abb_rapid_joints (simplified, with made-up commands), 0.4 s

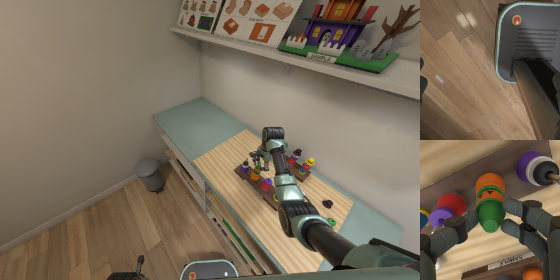R joints 28 8 79 8 -108 -15, 556 -298 966, 0 0 -100, 97 22 0, 22, tips 0 -20 144, 12 21 147, -12 18 145. L joints -52 4 121 2 -70 92, 125 250 806, 0 0 -100, -1 -100 0, 126, tips 0 75 145, 12 -74 147, -12 -74 147. Torso joints 850. Base. Camera 133 -4 1614, 70 -4 -71, -5 -100 0
T_ROB_R: MoveAbsJ [28.3,8.4,79.2,7.6,-107.8,-14.7], v10, fine, tool0;
T_ROB_R: g_MoveTo 22.0;
T_ROB_R: Set_thumb [0.0,-19.6,144.2];
T_ROB_R: Set_index [11.5,20.7,146.6];
T_ROB_R: Set_middle [-11.5,18.2,144.7];
T_ROB_L: MoveAbsJ [-51.5,3.7,121.4,2.4,-69.8,91.6], v10, fine, tool0;
T_ROB_L: g_MoveTo 126.1;
T_ROB_L: Set_thumb [0.0,75.1,145.4];
T_ROB_L: Set_index [11.5,-74.1,146.5];
T_ROB_L: Set_middle [-11.5,-74.1,146.5];
Set_torso [850.3];
Set_base [0.0,0.0,0.0];

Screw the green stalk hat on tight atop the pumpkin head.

T_ROB_R: MoveAbsJ [28.2,8.6,79.2,8.0,-107.3,-67.6], v10, fine, tool0;
T_ROB_R: g_MoveTo 21.2;
T_ROB_R: Set_thumb [0.0,-18.8,143.7];
T_ROB_R: Set_index [11.5,20.9,146.6];
T_ROB_R: Set_middle [-11.5,17.8,145.5];
